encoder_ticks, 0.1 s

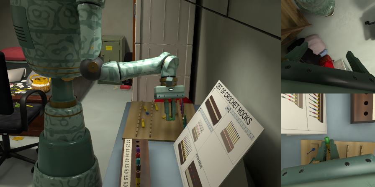R joints -15 14 29 106 40 -122 -46, 199 -519 103, -17 -33 -93, -89 46 0, 11. L joints -6 3 -8 109 46 -125 53, 300 211 83, 0 0 -100, 0 100 0, 110. Torso joints 501. Base. Camera -597 -1326 566, 59 74 -31, 78 -62 2
1882,2205,2377,3252,2503,665,1520,11,1974,2085,1953,3283,2567,630,2648,110,501,0,0,2048

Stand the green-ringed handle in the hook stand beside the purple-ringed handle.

1844,2203,2250,3259,2273,636,1623,0,1974,2085,1953,3284,2567,630,2648,110,501,0,0,2048
